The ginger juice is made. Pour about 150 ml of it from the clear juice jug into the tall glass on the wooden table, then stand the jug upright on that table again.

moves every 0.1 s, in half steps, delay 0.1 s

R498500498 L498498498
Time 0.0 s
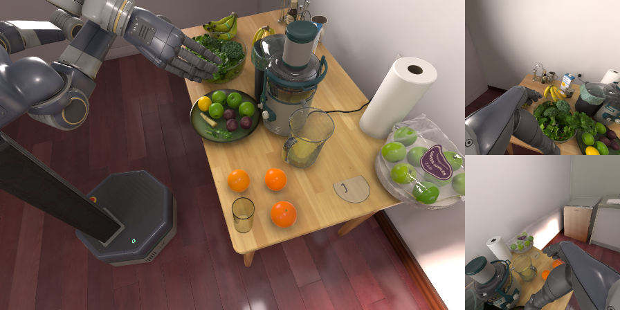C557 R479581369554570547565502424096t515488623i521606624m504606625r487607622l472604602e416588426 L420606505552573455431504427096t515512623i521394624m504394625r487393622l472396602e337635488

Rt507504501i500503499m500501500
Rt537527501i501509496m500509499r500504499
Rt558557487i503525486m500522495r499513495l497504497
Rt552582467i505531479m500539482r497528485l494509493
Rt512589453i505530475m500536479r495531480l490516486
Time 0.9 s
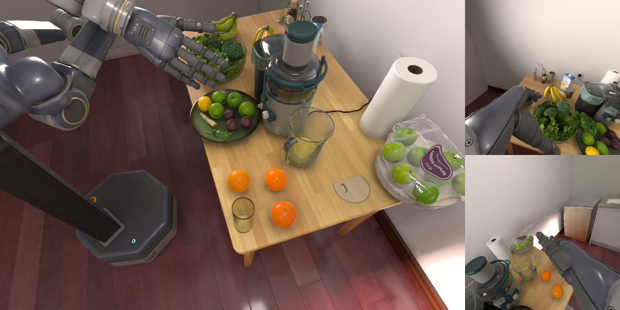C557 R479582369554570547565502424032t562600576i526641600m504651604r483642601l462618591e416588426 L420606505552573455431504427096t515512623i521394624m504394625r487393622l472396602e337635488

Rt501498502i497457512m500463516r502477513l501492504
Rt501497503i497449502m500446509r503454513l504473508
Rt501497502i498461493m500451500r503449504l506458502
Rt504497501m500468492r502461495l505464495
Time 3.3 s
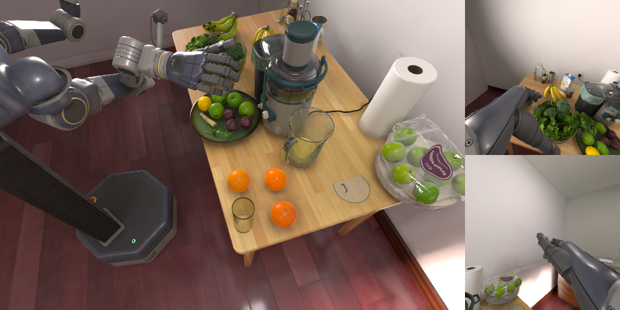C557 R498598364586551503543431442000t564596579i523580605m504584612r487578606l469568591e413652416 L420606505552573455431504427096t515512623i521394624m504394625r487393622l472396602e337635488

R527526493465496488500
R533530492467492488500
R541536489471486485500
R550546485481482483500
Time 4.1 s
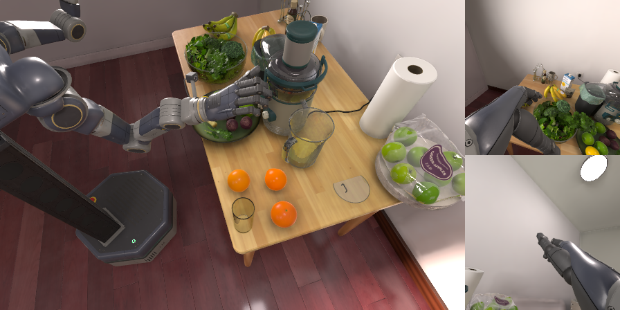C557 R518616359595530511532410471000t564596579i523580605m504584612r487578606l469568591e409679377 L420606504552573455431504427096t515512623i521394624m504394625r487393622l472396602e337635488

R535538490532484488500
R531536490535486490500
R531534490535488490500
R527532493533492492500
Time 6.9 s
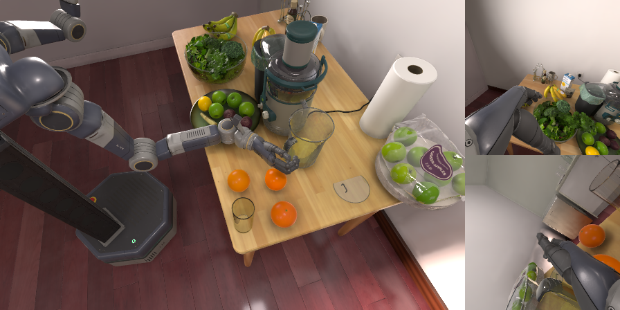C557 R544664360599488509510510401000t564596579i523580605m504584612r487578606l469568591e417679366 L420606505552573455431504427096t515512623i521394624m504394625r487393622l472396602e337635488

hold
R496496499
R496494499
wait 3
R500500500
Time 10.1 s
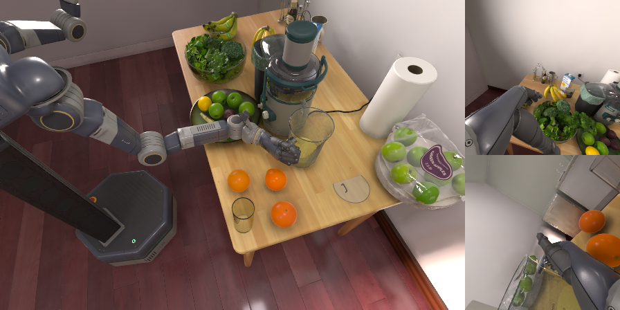C557 R551670368599488509510510401000t564596579i522555582m505556586r488552581l469564588e425675370 L421606505552573455431504427096t515512623i521394624m504394625r487393622l472396602e337635488

Ri500494489m500493488r500494488
Ri500495489m500494488r500495488
Ri500500501m500501500r500500501l500497498
Rt498500500i500500499m500500499r500501500
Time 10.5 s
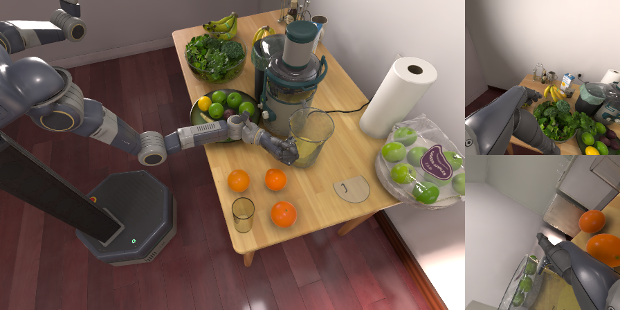C557 R551670368599488509510510401000t564596579i522549571m505549574r488546568l469563588e425675370 L421606505552573455431504427096t515512623i521394624m504394625r487393622l472396602e337635488

Rt498501500i500500499m500500499r500500499l500497498
Rt497501500i500500498m500500498r500500499l501497498
Rt495502499i500500498m500500498r500500499l501497498
Ri500500499r500500499l501497498
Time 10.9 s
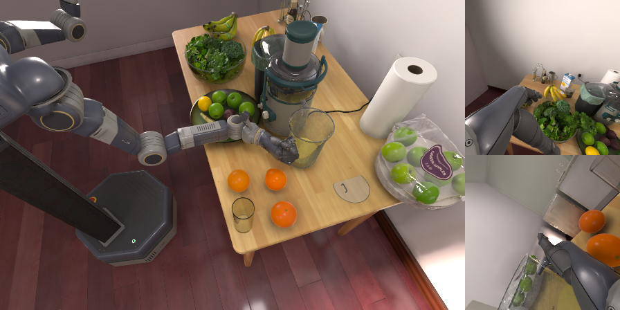C557 R551670368599488509510510401000t561597579i522549572m505550574r488547570l470559585e425675370 L421606505552573455431504427096t515512623i521394624m504394625r487393622l472396602e337635488

Rt496502499i500500498m500500498
Rt496502499m500500498l500499499
Ri500500498m500500498r500500498l500499499
Rm500500498
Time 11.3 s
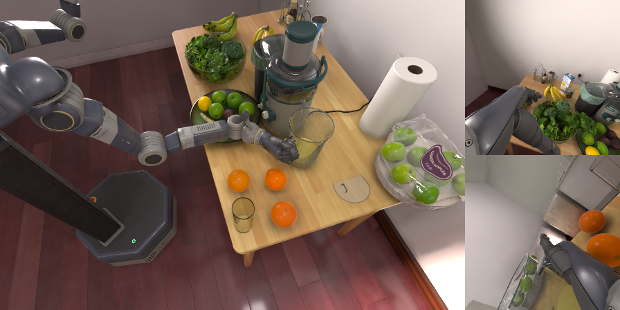C557 R551670368599488509510510401000t556600578i522549571m505550571r488547568l470557584e425675370 L421606505552573455431504427096t515512623i521394624m504394625r487393622l472396602e337635488

R498498498i500500498m500500498
R499496496t499500500m500500498r500500498l500499499
R505496491i500500498m500500498
R510498488m500500498r500500498e515492491
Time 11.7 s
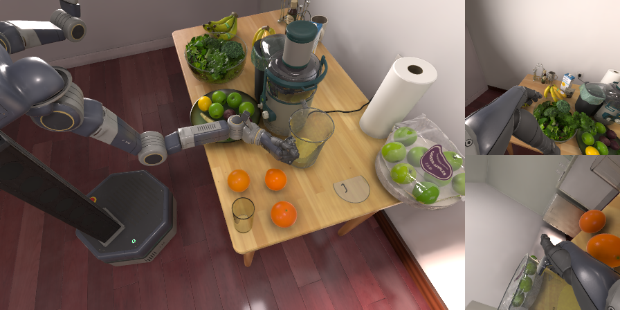C557 R552670368599488509510510401000t554600578i522548570m505551569r488547565l470556583e425675370 L421606505552573455431504427096t515512623i521394624m504394625r487393622l472396602e337635488

R518498485t501500500l500498498
R523496480t504499501
R528494477t506497501i500500498m500500498r500500498l500499499
R532488474t508496502i500500499m500500499r500500499l500498498
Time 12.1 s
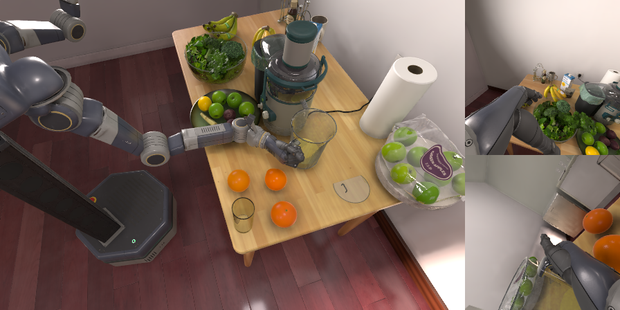C557 R557669363599487509511510401000t558599578i522548569m505550567r488547564l470555581e430672368 L420606505552573455431504427096t515512623i521394624m504394625r487393622l472396602e337635488

R526472477502502500500i501500497m500500498r500500498l500499499
R514450485t505498501i501500499m500500499r500500499l500498498
R503428491502502498500l500498498
R495412497i500500498m500500498r500500499
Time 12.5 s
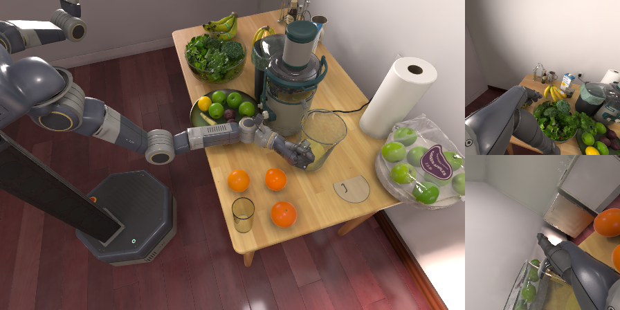C557 R561661360599487508510511401000t564596580i523546570m505550566r488547562l470553579e433670368 L421606504552573455431504427096t515512623i521394624m504394625r487393622l472396602e337635488

R483408495t499500500l501498498
R469408485501502504500t498501500i500501496m500500497r500500498e491506508
R457414473500504510500i500501495r500500498
R445416465496506513500m500500497r500500498l500499499
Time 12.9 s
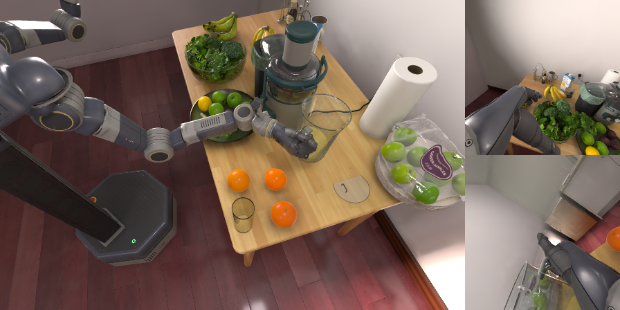C557 R556643356599491507508511401000t563597580i522545568m505549565r488547561l471552577e431671370 L421606505552573455431504427096t515512623i521394624m504394625r487393622l472396602e337635488

R438418460495506515500t501499500m500501497r500501498
R431424457493506518500i501501496r500501498l500499499
R429426458491506520500m500501497r500501498l500499499
R427432454492508522500i501501496
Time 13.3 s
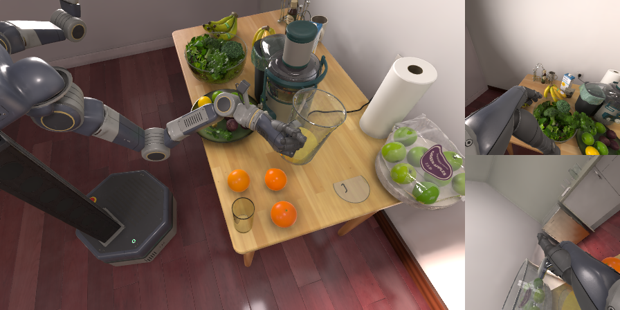C557 R542628347600506502502505400000t564596579i522545567m505549563r488547560l471551577e429672372 L421606505552573455431504427096t515512623i521394624m504394625r487393622l472396602e337635488

R426436452492508522500r500501498l500499499
R424442451492508522500i500500497m500501497l500499499e517490493
R420450449492508522500r500501498
R418462448492508524500i500500497l500499499
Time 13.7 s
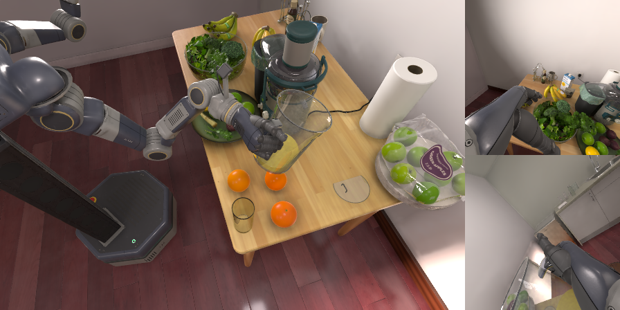C557 R525617336597522496496498400000t564596579i522545566m505548562r488546559l471551576e432671371 L421606505552573455431504427096t515512623i521394624m504394625r487393622l472396602e337635488

R415474446490508526500i500500496m500501497r500501498l500499499
R415486446490508526500
R420500449490510524500m500501497r500501498l500499499
R426514452492508524500l500499499
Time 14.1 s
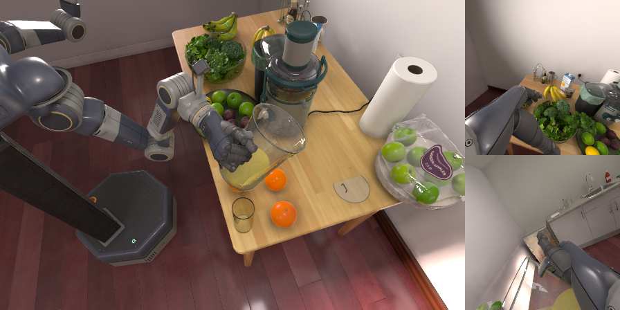C557 R507615324591540487491489401000t564596579i522544565m505548561r488546559l470550575e433670369 L421606504552573455431504427096t515512623i521394624m504394625r487393622l472396602e337635488

R433524457494508521500m500501497r500501498l500499499
R438530462493506519500i501500497l500499499
R445532465493506518500m500501497r500501498l500499499
R450534468495506517500l500499499
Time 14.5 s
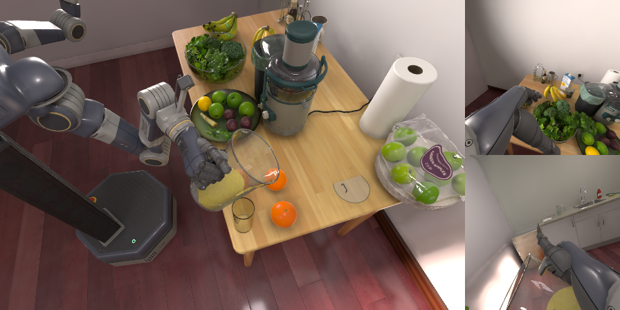C557 R494623315583551480488481402000t564596579i522545564m505547561r488546558l471549574e427674366 L421606504552573455431504427096t515512623i521394624m504394625r487393622l472396602e337635488

R454534472495504515500i500500497r499501498l500499499
R457530473494504513500m500501497l500499499
R459526477496504513500l500499499
R464524480498504513500i500500497r500501498l500499499
